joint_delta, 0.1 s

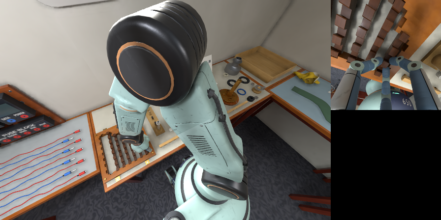R joints -38 23 136 -23 19 151, 243 199 36, 0 -6 -100, 0 -100 6, 17, tips 0 -16 147, 14 9 146, -14 9 147. Torso joints 276. Base. Camera 34 176 693, 48 -27 -83, -48 -88 0

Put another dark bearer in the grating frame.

R500504500496497504485t500503499i499497498m502497498 B500500500
